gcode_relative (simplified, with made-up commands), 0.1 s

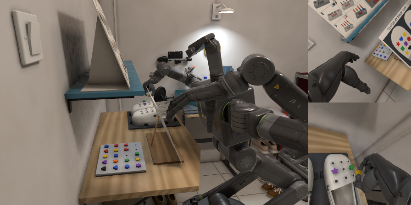R 329 -487 126, 1 -2 -100, 69 -72 2, 6, tips 18 31 107, 19 60 108, 6 44 66, -10 42 59, -21 40 54. L 352 362 280, 24 -14 -96, -83 48 -28, 96, tips 15 12 123, 21 -106 124, 4 -106 125, -13 -107 122, -28 -104 102. Base. Camera 569 913 514, -19 -94 -29, -98 20 -1

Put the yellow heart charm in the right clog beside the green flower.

T1 G91 G1 X-0.4 Y-0.1 Z-6.9 A0.0 B0.0 C-0.5 S3.2
